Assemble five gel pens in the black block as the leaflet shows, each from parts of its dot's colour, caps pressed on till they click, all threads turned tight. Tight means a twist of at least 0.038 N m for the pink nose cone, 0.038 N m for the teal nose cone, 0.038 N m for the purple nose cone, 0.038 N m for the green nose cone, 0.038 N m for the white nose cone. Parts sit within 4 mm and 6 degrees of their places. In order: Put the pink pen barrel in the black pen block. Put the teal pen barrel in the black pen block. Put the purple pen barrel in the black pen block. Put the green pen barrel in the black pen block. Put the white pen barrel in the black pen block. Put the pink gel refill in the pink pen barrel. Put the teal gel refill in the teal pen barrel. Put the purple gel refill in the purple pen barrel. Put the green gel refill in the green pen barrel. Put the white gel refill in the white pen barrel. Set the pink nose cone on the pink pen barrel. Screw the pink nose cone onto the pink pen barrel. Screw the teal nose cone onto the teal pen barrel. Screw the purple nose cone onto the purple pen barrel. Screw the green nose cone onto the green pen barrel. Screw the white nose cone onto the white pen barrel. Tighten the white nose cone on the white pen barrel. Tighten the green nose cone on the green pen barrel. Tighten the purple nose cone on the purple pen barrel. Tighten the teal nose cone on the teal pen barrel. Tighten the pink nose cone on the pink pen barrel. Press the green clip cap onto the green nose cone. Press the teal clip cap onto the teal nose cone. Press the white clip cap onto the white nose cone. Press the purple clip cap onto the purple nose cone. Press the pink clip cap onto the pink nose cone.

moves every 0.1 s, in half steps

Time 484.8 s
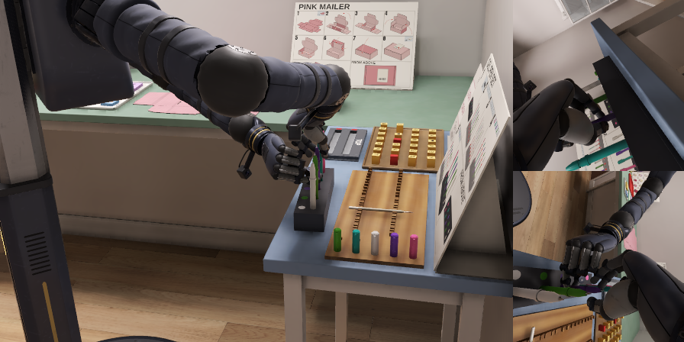C523 R528623559534586537425500567020t515529624i524565626m506564626r490540566l479539560e491558463 L526638561593526472528500596000t516463624i517445625m507455563r490457556l478458551e442602657

R506502498500412500500
R508502497500404500500 Lt507465481
R506502498498412501500t500505500i500496500m500495500
R504500501498448501500i500495500
Rt500505500m500494500
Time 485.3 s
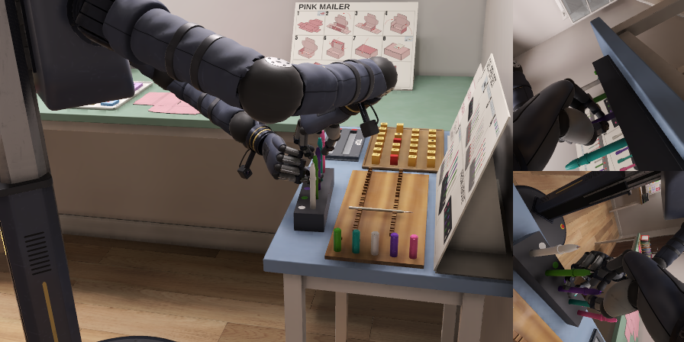C523 R528622560502586551400499505011t515533625i524560625m506560626r490540566l479539560e503566478 L527638561593526473528500596000t516463624i517444625m507455563r490457556l478458551e442602657

R499502498t500505500i500495500m500494500
Rt500505500i500495500m500494500
Rt500505500i500495500m500494500
Rt500502499i500499499m500498499
Rt501510496i499496498m500496497r500500499l500500499
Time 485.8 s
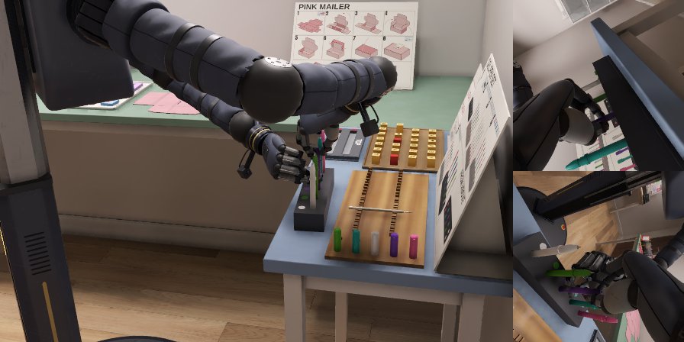C523 R528622560503586550400500506004t515536625i524556625m506555626r490540566l479539560e503566478 L527638561593526473528500596000t516463624i517444625m507455563r490457556l478458551e442602657

Rt502518493i498493497m499492495r500500497l500500497
Rt503522491i498490496m499490494l501500497
R500500500500504500500r500500497
R498500501500518500500t502519493i498490496m500490495r500500497l501501497
R496500501500536500500t501512496i498494498m500493497
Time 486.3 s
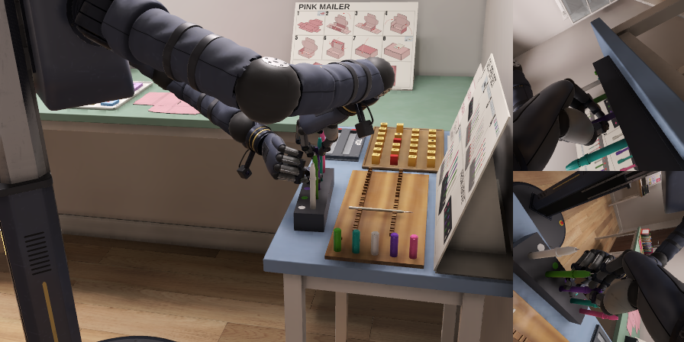C523 R528622560508587549401500515000t515539624i524554625m506554625r490540562l479539555e502566477 L527638561593526472528500596000t516463624i517444625m507455563r490457556l478458551e442602657

R494500500500554500500t502514495i498494498r500500497
R492502501502568499500t503517494i498493498m500492496r500500497l500500498e458466445
R492500503502572499500t504519492i498492497m500490495l500500498
R495500504500574500500t505520492i498492497r500501497l500500498
R495502504500572500500l500501498
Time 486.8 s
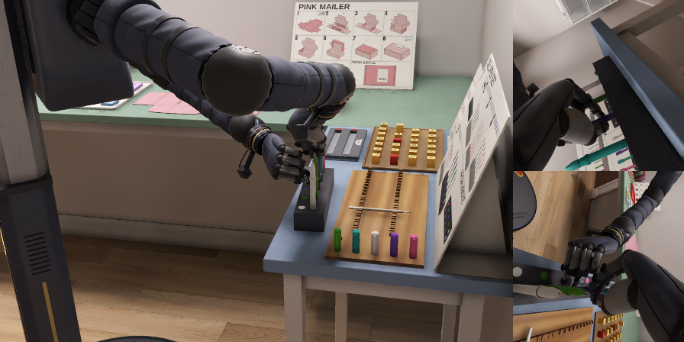C523 R527623560536587534431501572000t512539624i523553624m507555626r491540558l479540552e492558464 L527638561593526472528500596000t516463624i517445625m507455563r490457556l478458551e442602657

R495502504502566499500m498489494
R497502503502558499500t507521492i499495498m498488494r499501499
R498502505500550500500
R498502505500544500500t508520492r499502499l500501500
R499502504500544500500
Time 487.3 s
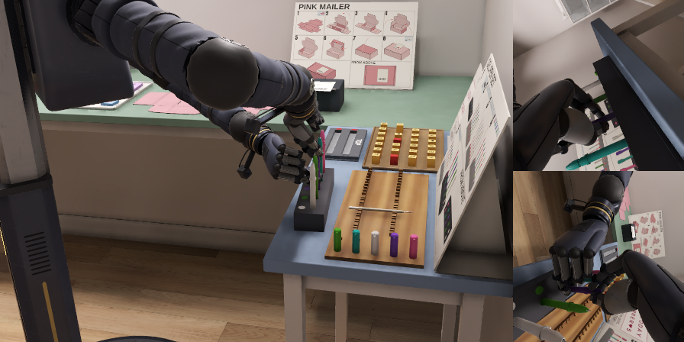C523 R527622560548587515469500595000t512539624i524552624m506556626r490542556l479541551e488554460 L527638561593526472529500596000t516463624i517445625m507455563r490457556l478458551e442602657

R499502504500546500500
R499502504500548500500e500534506
R502502506500556500500
R505502507500566500500t509520491m499486492
R506502506501556497500t504510496i499499499m499492496
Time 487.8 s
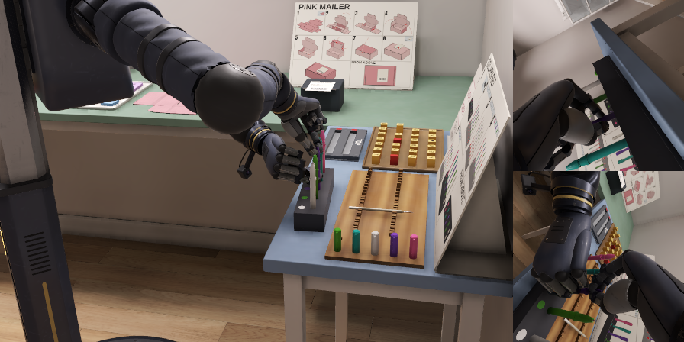C523 R526622561548587489523500597000t516540624i523550624m507557626r490543556l478542551e489564463 L527638561593526472528500596000t516463624i517445625m507455563r490457556l478458551e442602657

R505502502499530498500t497499500i500501500m500499500
Rt497498500i501503501m500501500
Rt498497500i501505501m500502500
Rt499497500i501505501m500503500
Rt500493500i500509500m500507499r500499502l500499501
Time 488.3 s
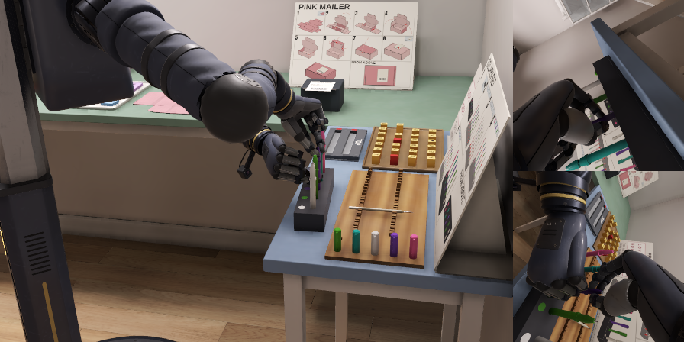C523 R527623561548587485531500595007t513535624i524555624m506560626r490543556l478542551e491568466 L527638561593526472528500596000t516463624i517445625m507455563r490457556l478458551e442602657

Rt501493500i500508501m500506499r501497503l500500503
Rt502495500i500507501m500503499r500498506l500499503
Ri500504501r500499504l501497504
Rr500500503l501498505
Rr500500502
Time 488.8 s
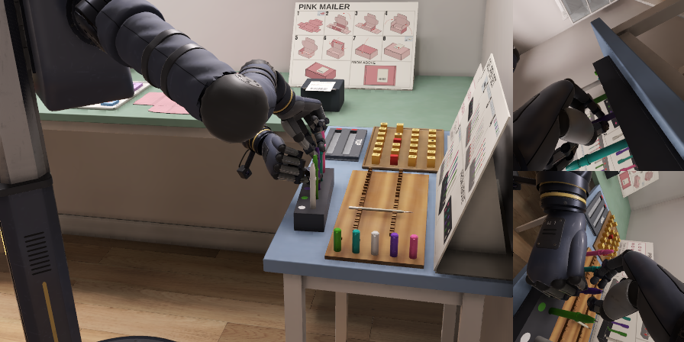C523 R527623561548587485531500595020t514529624i524564625m506564625r490540562l479539557e491568466 L527638561593526472528500596000t516463624i517445625m507455563r490457556l478458551e442602657

Rr500500502
Rr500500502l500500502
Rr500500502
Rr500500502
R499498498501486502500 Lt503481493i503516493
R499498496501460508500 Lt501500500i500501500
R500496494501442510500 Lt500502500i499499500
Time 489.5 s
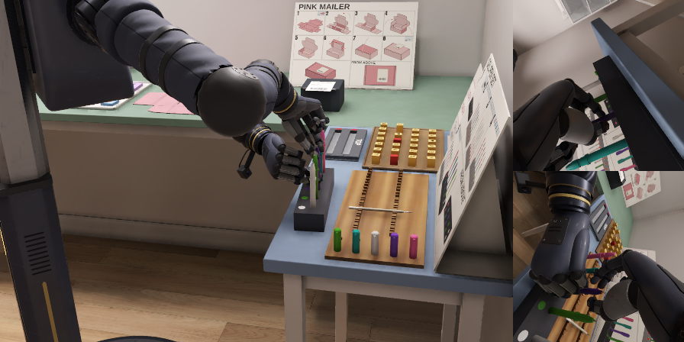C523 R526623560547588491517501598020t514529624i524564625m506564625r490540566l478539560e490564463 L527638561593526472528500596000t516463624i518443625m507455563r490457556l478458551e442602657

R502490495501442510500 L492500503t500503500i498498500
R505488496501448510500 L481494507t500503499i499497499
R506486498501450508500 L474492509t500505500i499494500m500500502r500501502l500501501
R504486499499448509500 L477492519t499504500i499495500m500502506r500503503l501503503
R503484501497440510500 L491494535m500501504r500502506l500501504
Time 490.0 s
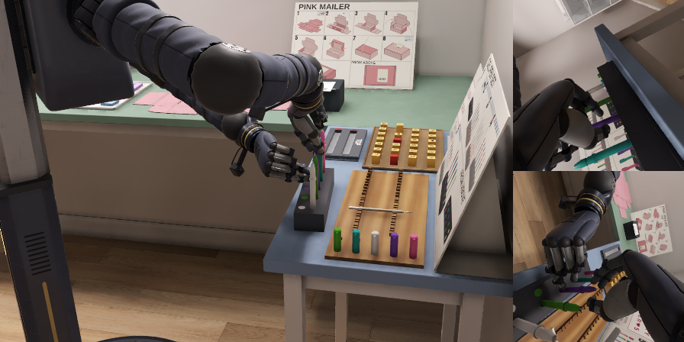C523 R527620560538592513467501594020t514529624i524564625m506564625r490540566l479539560e489557461 L522637563593526472528500596008t516469624i516437625m507455565r490458558l478459552e439602661

R506482504495432510500 L506498553m500501507r500501504l500501503
R508480510493424511500 L517502549l500501505
R507480514489416512500e563538571 L525506529m499500505r500500502
R508484518487412511500e571532590 L522504514l501501504
R509488520486412507500e573528606 Lm500500502r500500502
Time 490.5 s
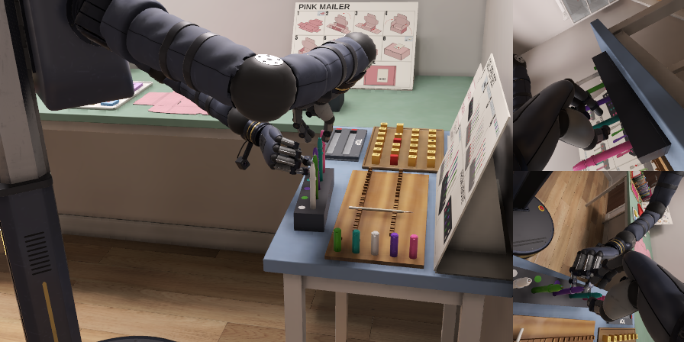C523 R528615563514596526412500548020t514529624i524564625m506564625r490540566l479539560e503565477 L526637573593526472528500596009t515470624i515436625m506457573r490459563l479461558e438600666

R510492522482412504500e566520612 Lr500500502
R509494525481412500500e559508615 L498500501m500500501r500500502
R507496527482412498500e554480613 Lr500500502
R507498527482412496500e547454604
R508500523482412491500e540434598
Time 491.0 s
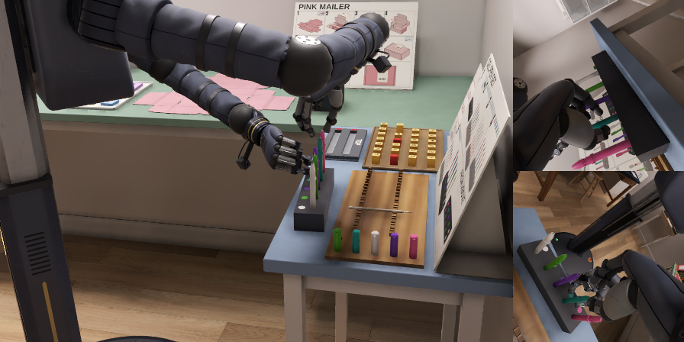C523 R530613569496599517403500475020t514529624i524564625m506564625r490540566l479539560e518562506 L526637573593526473528500596009t515470624i515436625m506457574r490460565l479461560e438600666

R504504518483412489500e529426585
R502504512487412488500e519426572
R500504506489414487500e510426560
R499502503493440492500e505444539 Le497496497
R499502498497476497500
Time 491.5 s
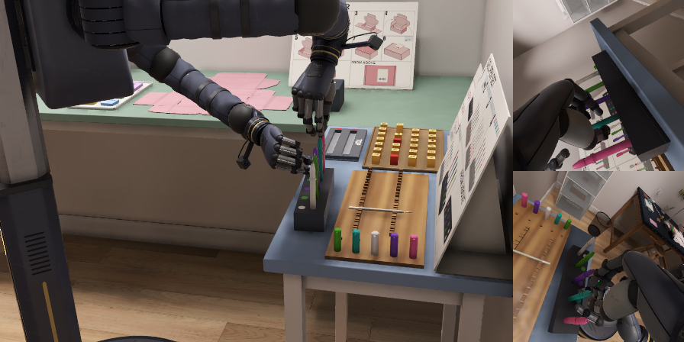C523 R530614572500600501455501411020t514529624i524564625m506564625r490540566l479539560e523544524 L526637573593526472528501596009t515470624i515436625m506457574r490460566l479461560e438599665

hold
hold
R500510500 L502502499
R498520501498500501500 L504502499
R498526501 L508502497
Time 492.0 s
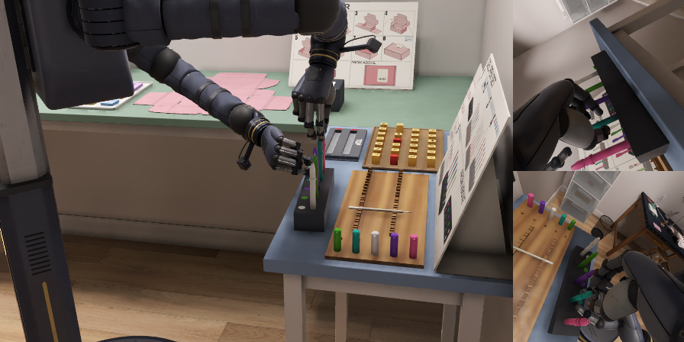C523 R531617572500600500456500410020t514529624i524564625m506564625r490540566l479539560e523545525 L526637573593526473528500596009t515470624i515436625m506457574r490460566l479461560e438600665

R500526500 L511502496
R500520500 L511502496
R500512500 L508502497502500499500
L504502499
L504500499
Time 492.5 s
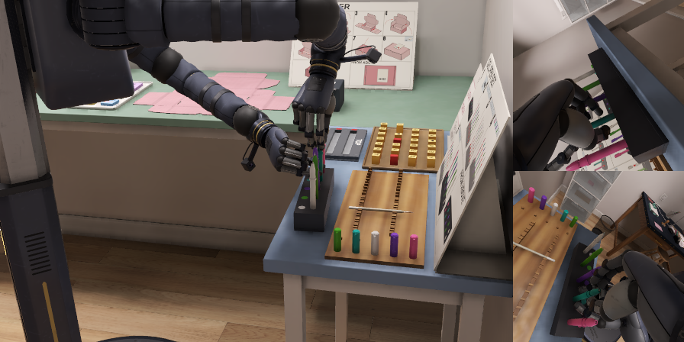C523 R531622572500600500456500410020t514529624i524564625m506564625r490540566l479539560e523547525 L529638572593526473528500596009t515470624i515436625m506457574r490460566l479461560e440599663

L502500499
hold
Lt500497500i500503500
Lt499496500i500504500
hold
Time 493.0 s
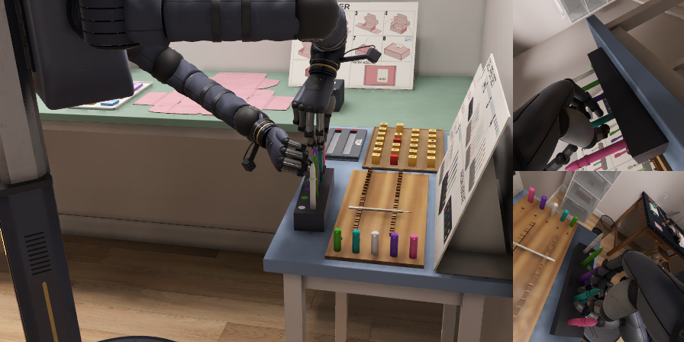C523 R531621572500600500457500410020t514529624i524564625m506564625r490540566l479539560e523547525 L529638572593526473528500596004t515468624i516439625m506457574r490460566l479461560e440599663

Lt500497500i501504500
Lt500497500i500504500
Lt500497500
Lt500498500i500501500
Lt501493498i501508497m500500499r500500499l500499499
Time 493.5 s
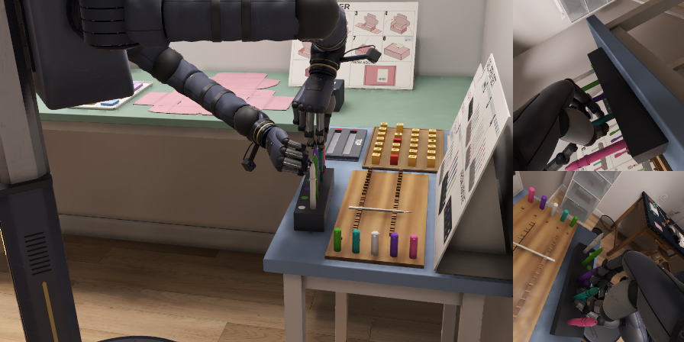C523 R531621572500600500457500410020t514529624i524564625m506564625r490540566l479539560e523547525 L529638572593526473528500596001t515465624i516442626m506457574r490460566l479461560e440599663

Lt502485494i503516493m500500497r500500497l500500498
Lt503479491i504521490l501500497
Lm500500497r500500497l501500497
Lt502479492i503519492m500500497r499500497
Lt502480492m500500497l500500498
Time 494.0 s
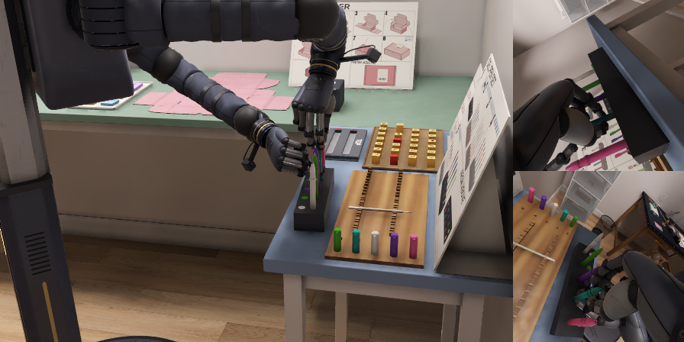C523 R531621572500600500457500410020t514529624i524564625m506564625r490540566l479539560e523547525 L529638572593525472529500596000t516463623i522444625m506456570r490460561l479461556e440599663

Lm500500497r500500497l500500498
Li496521490m500500497l500500498
hold
R497500499 Lt503480492i496521490m500500497r500499497l500499498
R495500498t501503500i500496500m500496500 L501500502
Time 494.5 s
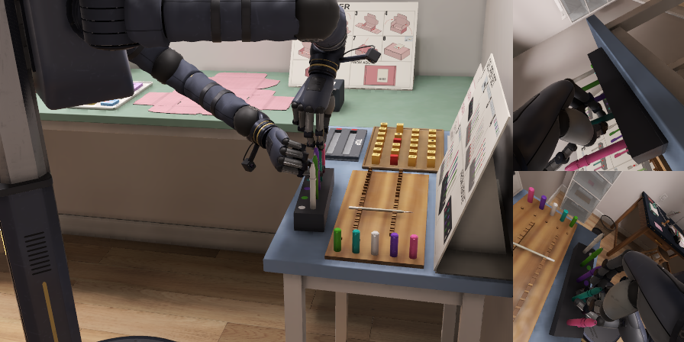C523 R530621571500600500457500410020t514529624i524564625m506564625r490540566l479539560e523547525 L529638572593526473528500596000t514463623i518444625m506456565r490459558l479460553e440600663

R497500497t501504500i500495500m500495500
Ri500495500m500495500 Lt506480492i503520491m500499498r499499499l500499499
Rt500503500i500495500m500495500
Rt500503500i500495500m500495500
Rt500503500i500495500m500495500 Lr500498499l500499499
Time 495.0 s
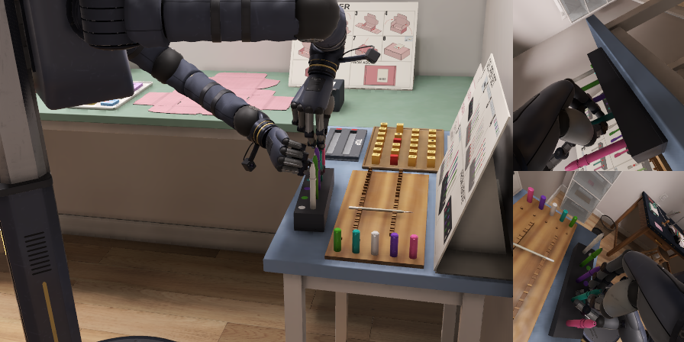C523 R530622571500600500457500410007t515534624i524556626m506556625r490540566l479539560e523547525 L529638572593526473528500596000t514463623i516444625m506455563r490458556l478459552e440599663

Rt500504500i500494500m500495500
Rt499500500i500497500m500499500
Rt500504499i499498499m500498499r500500499l500500499
Rt500506498m500498498r500500497l501500497
R500500500499508498500t501508498i499498499m500496498
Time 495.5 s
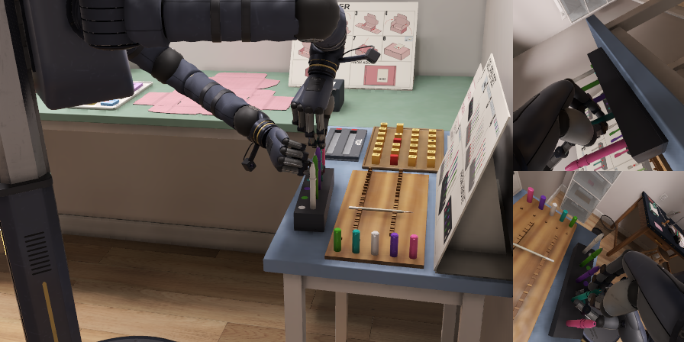C523 R530621571500600500457500410003t515535624i524552625m507555626r490540565l479539559e523547525 L529638572593526473528500596000t515463623i516444625m506455563r490457556l478458551e440599663

R500500500499546498500t500506498r500500497e500502494
R500500500502584499500t500506499i499496499r500500497l500500497
R499500498502602499500t501507498m499494498
R499502496500606500500t501509498r500500497e494514447
R499500498501606502500t501510497i499496498m499494497r500501497l501501498
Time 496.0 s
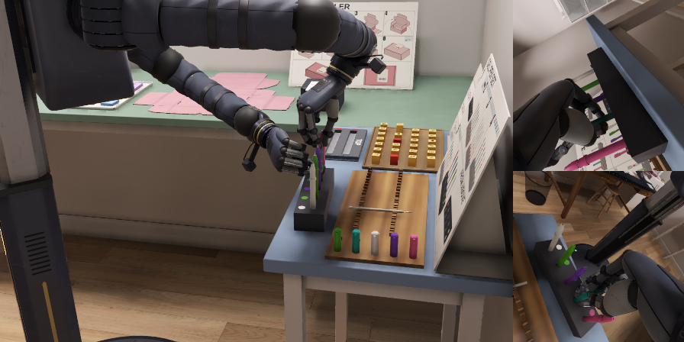C523 R530622571501600499404501472002t515536624i523551625m506554626r490540560l479539555e522550517 L529638572593526473528500596000t515463623i516444625m506455563r490457556l478458551e440600663

R500500500503606501500t501512496l501501498e484504423
R499500498502606499500m500494497r500501498
R499500496502606499500l500501498
R499502496502606499500t501510497r499501498e469494409
R499500498502606499500
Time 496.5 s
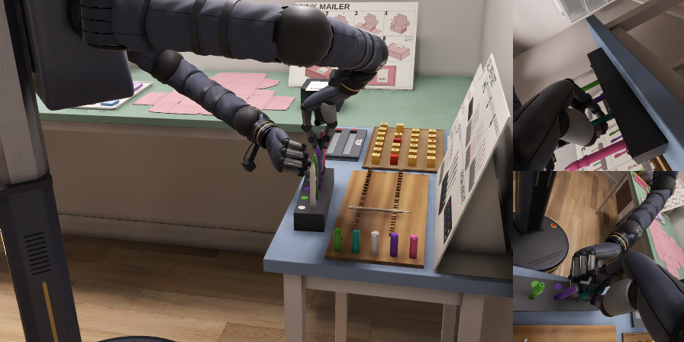C523 R530622571501600499425501566001t515537624i523551625m507554625r490541557l479541552e516550495 L529639572593526473528499596000t515463623i517444625m506455563r490457556l478458551e440600663

R498498501502606499500
R498498501502604499500m499493497r500502499l500501499e457482426
R496500499502588499500e470472449
R497500499502570499500
R498500501500562500500
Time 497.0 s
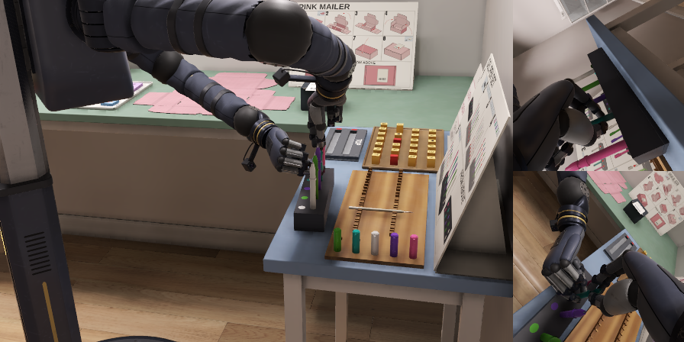C523 R530622571500600499498501600001t515537624i523551625m506554625r490543556l478542551e507545479 L529638572593526473529500596000t515463623i517444625m506455563r490457556l478458551e440600663

R498500501500558500500
R498500501502556499500e493482492
R498500501502554499500
R498500501500554500500 Lt507481492
R498500501500560500500
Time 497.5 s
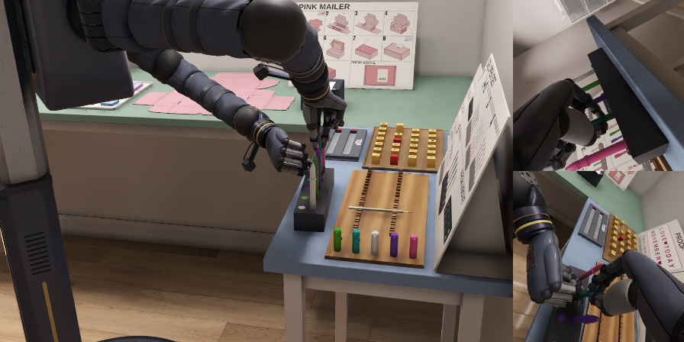C523 R529622571500600500549500587001t516537624i523551625m506554625r490543556l478542551e505543476 L529638572593526472529500596000t515463623i517444625m506455563r490457556l478458551e440600663

R500500500500570500500t500508497i499497499
R501500502500576500500t500510497i499496499
R501500502500586500500e530518545
R501500502500598500500
R501500502500606500500e548520585
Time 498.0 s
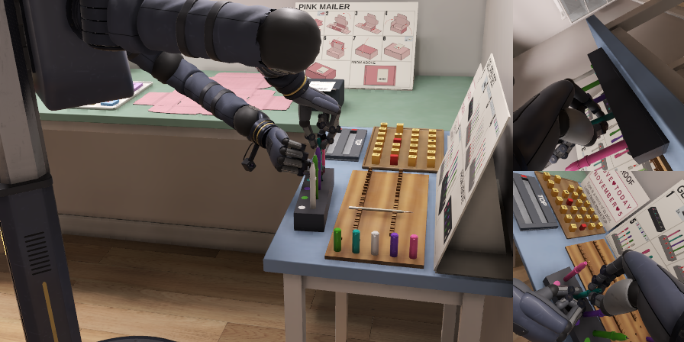C523 R530622571500600501597500524001t516537624i524552625m506554626r490543556l478542551e511549484 L529638572593526473528499596000t515463623i517444625m506455563r490457556l478458551e440600663

R501500502498606501500
R501500502497606499500
R499500503498604501500t499508497m500494497e529530596
R496500501498570501500t500503499i500499499m500498499
R498500501498528501500t500499500i500501500m500501500
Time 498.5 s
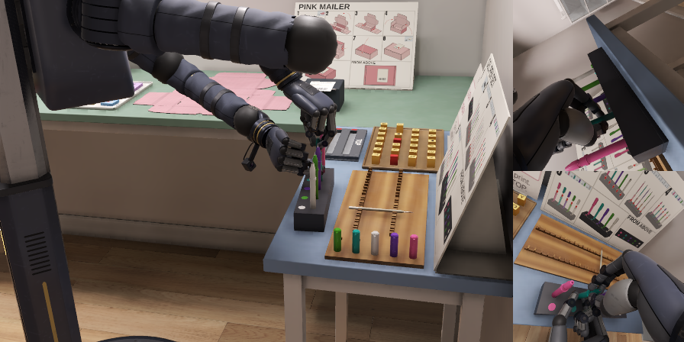C523 R530622571501600501584500446002t515536624i524552625m506554626r490543556l478542551e519556507 L529638572593526473528500596000t515462623i517443625m506455563r490457556l478458551e440600663

Rt500499500i500502500m500502500
Rt500498500i500503500m500503500
Rt500497500i500504500m500504500
Rt500493500i501513501m500509500r500498504l500499503
Ri501513500m500507500
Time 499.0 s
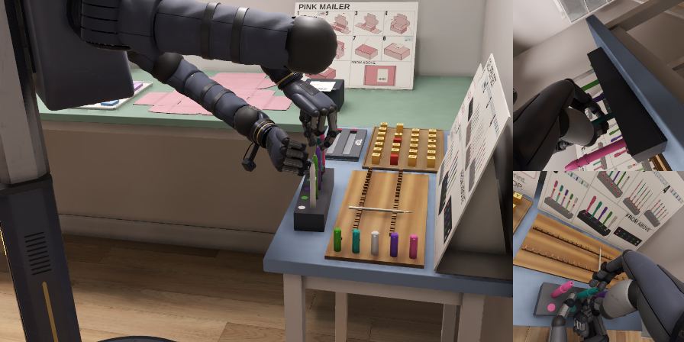C523 R530622571500600500584500445016t515531624i524561626m506562626r490542558l478541552e519557508 L529638572593526473528499596000t516463623i517444625m506455563r490457556l478458551e440600663

Rt500497500i500508500r500498507l501498506
Ri499501500l500499503
R500500500500496500500t500501500i499498500r500500504
R500500500500464500500r500500502l500500502
R500500500500422500500r500500502e485474438
